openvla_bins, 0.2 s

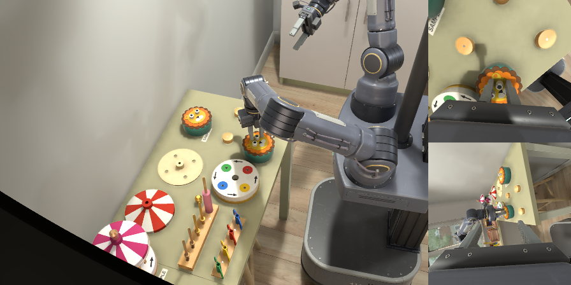R 300 -381 1746, -57 81 -17, 29 39 88, 80. L 150 -26 1667, 11 69 72, 96 -25 10, 26. Camera 1336, -8 -64 -76

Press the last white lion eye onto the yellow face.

128 128 128 128 128 128 185 128 128 128 128 128 128 71
